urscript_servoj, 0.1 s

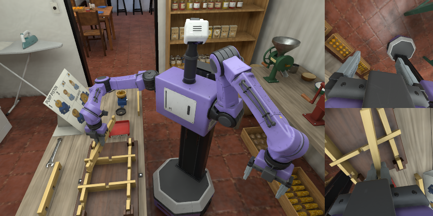R joints 77 56 109 108 -50 -126 63, 484 -233 139, -1 0 -100, 52 -85 -1, 13. L joints 168 -14 -55 116 43 -82 -37, 314 476 299, 0 0 -100, 0 -100 0, 94. Torso joints 705. Base. Camera 794 446 898, -60 -51 -62, -64 77 0
servoj([1.3484, 0.9699, 1.9102, 1.8838, -0.8644, -2.1916, 1.1069]) # right
rq_move(218) # right
servoj([2.9342, -0.2466, -0.9517, 2.0224, 0.7457, -1.4381, -0.6450]) # left
rq_move(0) # left
set_torso([0.705])
set_base([0.000, 0.000, 0.0000])

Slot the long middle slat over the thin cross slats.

servoj([1.3533, 0.7358, 1.8958, 1.7174, -0.9256, -2.2080, 1.0494]) # right
rq_move(255) # right
servoj([2.9339, -0.2448, -0.9521, 2.0224, 0.7455, -1.4380, -0.6457]) # left
set_base([0.000, 0.000, -0.0001])
